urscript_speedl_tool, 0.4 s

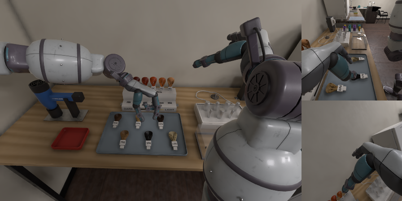R 195 139 402, -36 39 84, 80 -33 50, 119, tips 21 -14 152, 30 130 154, 6 130 155. L -10 422 407, 10 87 -49, -96 -4 -27, 18, tips 21 -31 153, 22 -86 155, 9 -54 93. Camera 541, 0 63 78, 100 0 0

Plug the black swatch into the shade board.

speedl(in_tool([0.000, 0.000, 0.000, 0.00, 0.00, 0.00]), a=5) # right
rq_move(0) # right
set_thumb([0.000, 0.000, 0.000]) # right
set_index([0.000, 0.000, 0.000]) # right
set_middle([0.000, 0.000, 0.000]) # right
speedl(in_tool([0.006, 0.045, 0.139, -0.23, 0.05, 0.49]), a=5) # left
rq_move(216) # left
set_thumb([0.000, 0.000, 0.000]) # left
set_index([0.000, 0.000, 0.000]) # left
set_middle([0.000, 0.000, 0.000]) # left
